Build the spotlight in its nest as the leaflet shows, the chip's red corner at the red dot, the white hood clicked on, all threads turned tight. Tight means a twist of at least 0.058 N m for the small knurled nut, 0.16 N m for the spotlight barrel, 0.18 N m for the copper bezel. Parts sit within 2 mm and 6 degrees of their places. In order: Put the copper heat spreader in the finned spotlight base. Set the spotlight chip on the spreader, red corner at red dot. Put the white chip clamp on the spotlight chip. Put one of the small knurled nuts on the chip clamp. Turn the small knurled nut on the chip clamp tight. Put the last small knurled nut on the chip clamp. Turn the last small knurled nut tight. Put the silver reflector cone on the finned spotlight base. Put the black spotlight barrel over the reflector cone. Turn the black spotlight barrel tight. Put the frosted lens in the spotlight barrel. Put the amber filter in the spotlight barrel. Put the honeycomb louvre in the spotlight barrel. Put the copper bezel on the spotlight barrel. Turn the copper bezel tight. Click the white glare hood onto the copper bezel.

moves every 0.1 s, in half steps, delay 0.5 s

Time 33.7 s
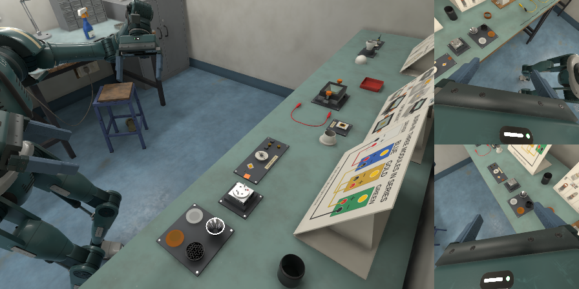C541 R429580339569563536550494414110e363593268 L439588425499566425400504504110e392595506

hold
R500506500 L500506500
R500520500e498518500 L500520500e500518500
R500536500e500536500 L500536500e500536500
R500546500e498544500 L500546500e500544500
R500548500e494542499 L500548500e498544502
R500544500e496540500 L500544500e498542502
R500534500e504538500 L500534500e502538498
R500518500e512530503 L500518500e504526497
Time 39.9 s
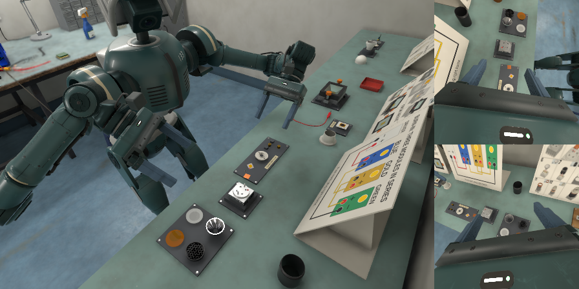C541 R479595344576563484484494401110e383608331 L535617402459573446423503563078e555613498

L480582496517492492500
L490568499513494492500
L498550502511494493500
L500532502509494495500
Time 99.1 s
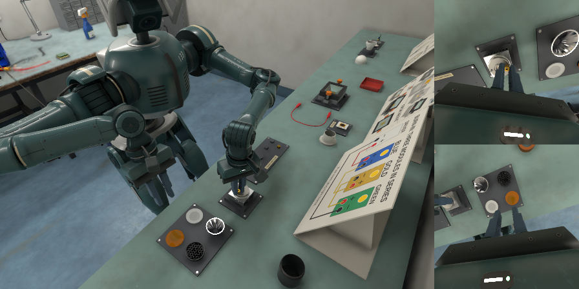C541 R464630347525594476428501430024e381581331 L511652369500600500404500472010e536602440

L498502500498610500500
L498502500498610500500
L498502500500610500500
L500502500502610500500
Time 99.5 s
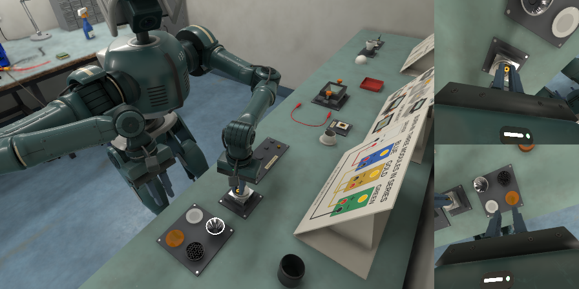C541 R464630347525594476428501430024e381581331 L511652369501600500414501551010e536600440

L500502500500608500500
L500502500500608500500
L498502500500610500500
L498502500500610500500
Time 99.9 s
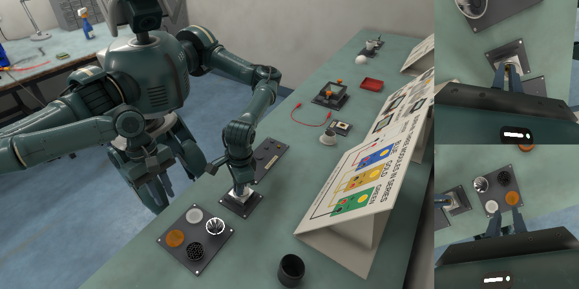C541 R464630347525594476428501430024e381581331 L511652369500600499481501598010e537600441

L500502500500602500500
L500502500500564500500
hold
hold
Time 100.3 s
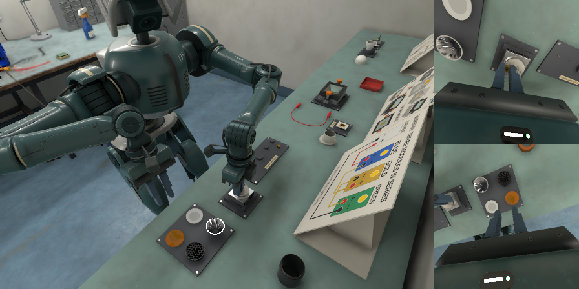C541 R464630347525594476428501430024e381581331 L511652369500600499559501580010e537599441

hold
L500502500500454500506
L500502500500406500500
L500502500500390500500
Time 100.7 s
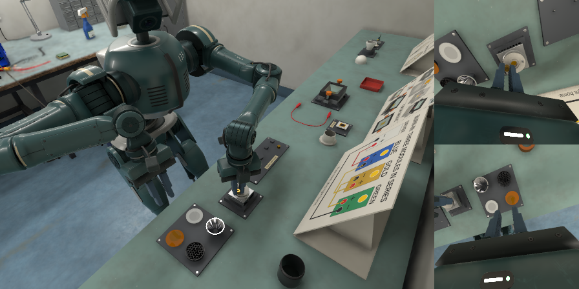C541 R464630347525594476428501430024e381581331 L511652369500600499597501524010e537598441

L500498500500390500500e500510502
L500498500500390500500
L500500500500390502500
L500500500500390502500
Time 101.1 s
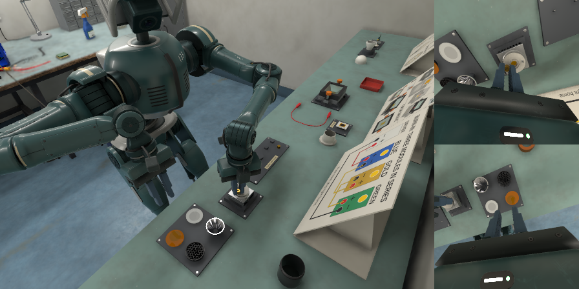C541 R464630347525594476428501430024e381581331 L511652369500600499594501535010e537598441

L502500500500390500500
L502500500502390500500
L500500500502390500500
L498500500500392500500
